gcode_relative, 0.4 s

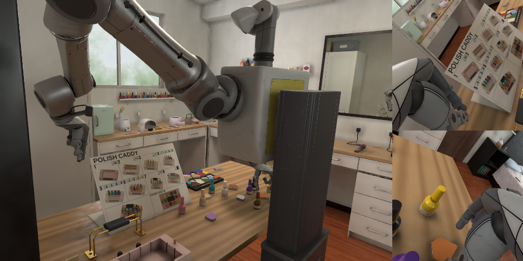R 217 -376 56, -2 -2 -100, -63 -77 3, 33, tips 13 17 134, 16 85 136, 7 47 80, -11 43 71. L 405 453 330, 2 -2 -100, -75 66 -3, 0, tips 17 -41 133, 20 -54 135, 7 -47 74, -11 -44 65. Base. Camera -406 760 579, 69 -70 -19, -71 -71 3

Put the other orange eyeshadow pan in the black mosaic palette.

T1 G91 G1 X0.4 Y1.3 Z-10.4 A0.1 B-0.4 C-0.5 S33.3
